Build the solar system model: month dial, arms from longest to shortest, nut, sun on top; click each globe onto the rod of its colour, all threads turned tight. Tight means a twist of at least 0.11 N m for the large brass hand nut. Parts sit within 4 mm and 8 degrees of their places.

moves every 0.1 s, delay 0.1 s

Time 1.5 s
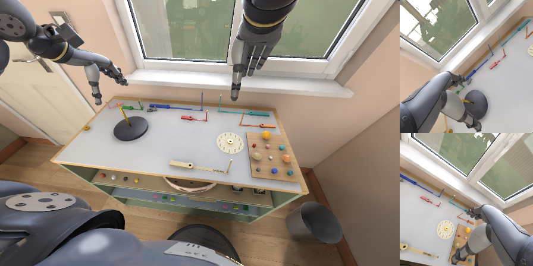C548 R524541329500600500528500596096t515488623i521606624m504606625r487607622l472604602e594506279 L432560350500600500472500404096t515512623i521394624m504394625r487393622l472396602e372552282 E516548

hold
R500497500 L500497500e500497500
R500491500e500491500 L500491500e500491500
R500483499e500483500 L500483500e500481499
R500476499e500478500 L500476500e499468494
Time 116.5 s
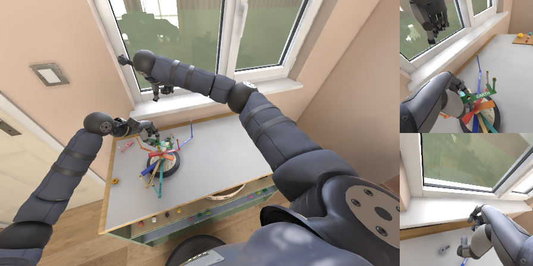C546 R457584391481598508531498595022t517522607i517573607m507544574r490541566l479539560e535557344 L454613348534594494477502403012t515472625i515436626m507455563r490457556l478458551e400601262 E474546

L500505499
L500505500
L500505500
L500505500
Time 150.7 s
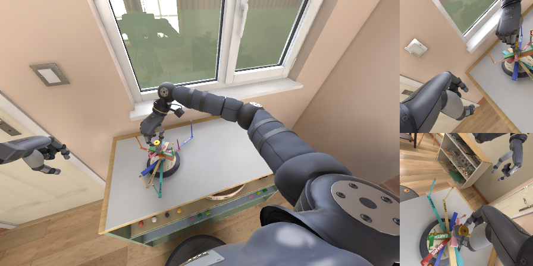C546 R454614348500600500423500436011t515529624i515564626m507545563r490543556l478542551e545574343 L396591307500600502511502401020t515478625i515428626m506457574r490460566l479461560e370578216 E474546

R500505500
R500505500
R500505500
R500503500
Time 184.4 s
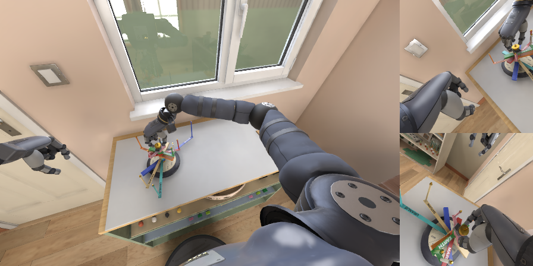C546 R455618348501600500405501467018t515524624i515570625m506544572r490541564l479539557e553575343 L396591307500600502511502401020t515478625i515428626m506457574r490460566l479461560e370578216 E474546

R500500499500452501500m500500502l500500502
R500500499500459500500t500505500
R500499500500475500500t500501500i500499500
R500499500500498500500t500505499i501495499m500500499r500500499l501500499
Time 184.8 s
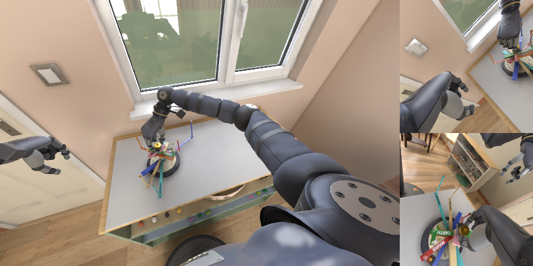C546 R455618348500600500436500423014t515528625i515568625m506543574r490540566l478539559e543575342 L396591307500600502511502401020t515478625i515428626m506457574r490460566l479461560e371578216 E474546

R500500500501527500500t501509497i502491498m500500497r500500497l501500497e525498503
R501500500501546500500t501507498i501494499
R502499499500549501500t502507498i501494499m500500497r500500497l501500497
R501499499500547501500t503507498i501492498m500500497r500500497l501500498
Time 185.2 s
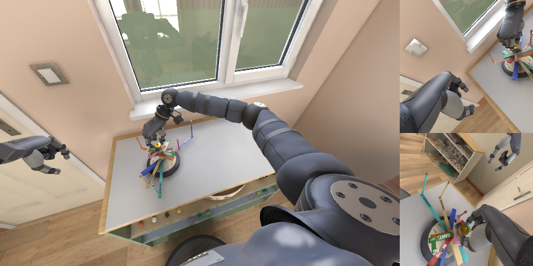C546 R455618348501600501410501457011t514529624i515567625m506543571r490540563l479539557e549574343 L396591307500600502511502401020t515478625i515428626m506457574r490460566l479461560e370578216 E474546

R500500498500545501500t503508498i501490497m500500497l500500498e520499499
R500500498500543501500m500500497r500500497l500500498e510513496
R500499498500544501500t503510498m500500497l500500498e499526493
R500499499500548500500i501491498m500500497r500501497l500501498
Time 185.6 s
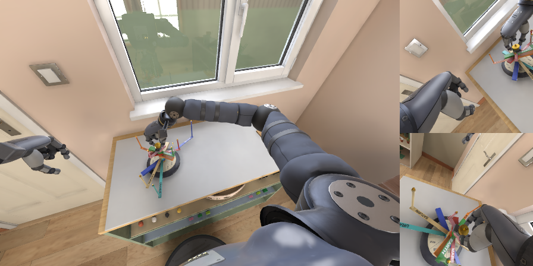C546 R455618348500600500402500520011t514529624i515566625m506544567r490540560l479539554e559575342 L396591307500600502511502401020t515478625i515428626m506457574r490460566l479461560e370578216 E474546

R499499499500551500500m500500497l500501498
R498499499501553501500
R498499499501552501500t503507498i501494498
R498499499501536500500t501503500i500498500m500500501
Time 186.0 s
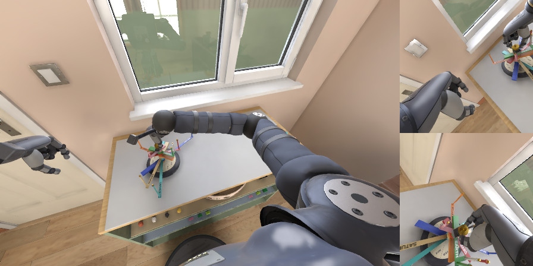C546 R455618348500600500442500582010t514529624i515565625m506544564r491541558l479540552e551583341 L396590307500600502511502401020t515478625i515428626m506457574r490460566l479461560e370578216 E474546

R498499500501513500500t501500500i500501500r500500501l500500501
R498499500501483500500t501499500i500503500
R499500500500459500500t501499500i500503500
R500500500500448500500
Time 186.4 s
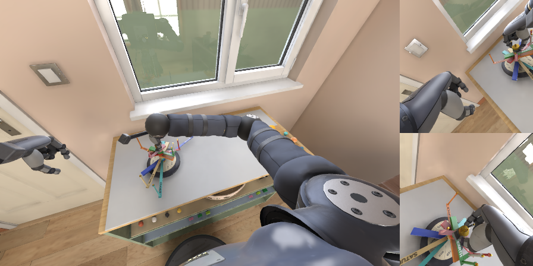C546 R455618348500600500444500583014t513526624i515567625m506544565r491541558l478540553e546584340 L397591307500600502511502401020t515478625i515428626m506457574r490460566l479461560e371578216 E474546

R501500500500447500500t500500499i501500500e529485504
R500499500500450501500t501498500i500499500m500500502r500499502l500500501
R500499501500453501500i500501500m500500505r500500503l500500502e508487503
R500499501500454501500t501498500m500500505r500500503
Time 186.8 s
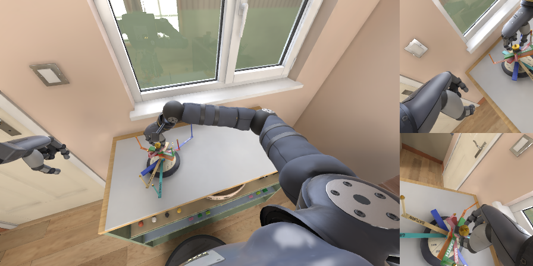C546 R455618348501600501401501513016t514525624i515568625m506543567r491540560l478540554e558578342 L396591307500600502511502401020t515478625i515428626m506457574r490460566l479461560e370578216 E474546

R500499501499454500500m500500502r500500502l500500502
R500500500499453500500t501505500i500497500m500500505r499500505l501499505
R499500500500450500500t501504500
R499500499500451501500t500504500
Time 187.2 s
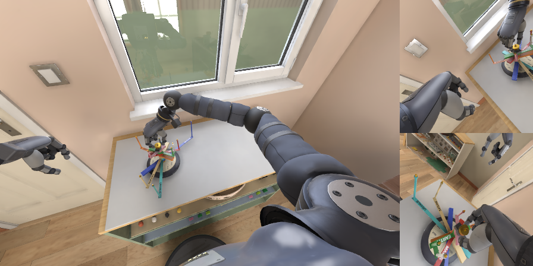C546 R455618348501600500411501454015t515527624i515569625m507543572r490540564l479539558e552578342 L396591307500600502511502401020t515478625i515428626m506457574r490460566l479461560e370578216 E474546

R500499499500467501500t500500499i500499500r500500501
R501499499500491500500t500504499i500496499m500500499r500500499l500500499
R501500500501521500500t501509498i501492498m500500497r500500497l500500497
R501500500501543500500t501510498i501491498e537501502
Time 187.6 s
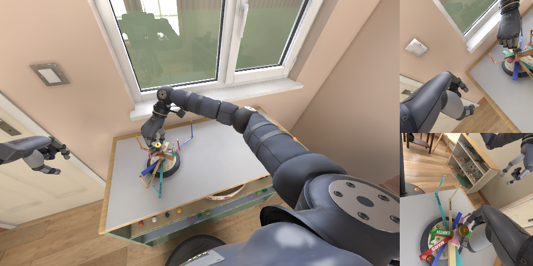C546 R455618348500600500431500428012t515528624i515567625m507543573r490541566l479539559e542577342 L397591307500600502511502401020t515478625i515428626m506457574r490460566l479461560e371578216 E474546

R501500500500549500500t501510498m500500497r500500497l501500497
R501500500500547501500i501491498m500500497r500500497
R500500499500546501500i501490498m500500497l501501498e522502498
R500500499500545501500m500500497r500500497l500500498
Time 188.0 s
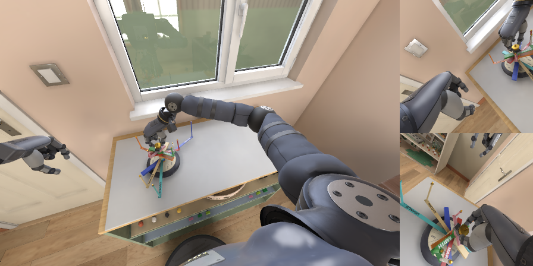C546 R455618348500600501400500498010t515530624i515566625m507543569r490540561l479540555e557578342 L396591307500600502511502401020t515478625i515428626m506457574r490460566l479461560e370578216 E474546

R500500500500545500500
R500500500500547500500t502510498m500500497r500501497l500500498
R499500500500549500500
R499500500500552501500m500500497r500501498l500501498
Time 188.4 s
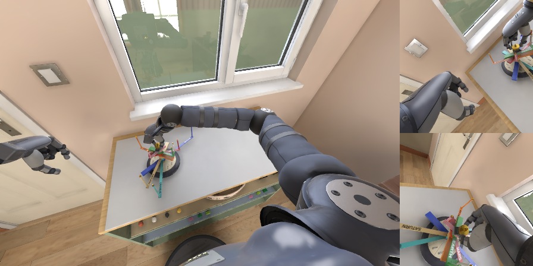C546 R455618348500600500422500562010t514530624i515566625m507543566r490541558l479540553e554580342 L396591307500600502511502401020t515478625i515428626m506457574r490460566l479461560e370578216 E474546

R499500501500551501500
R500500501500533500500t505510497m500501498r500501498l500501499
hold
R498500500500502499500t508511497i501493498m500502499r500501499l500501499
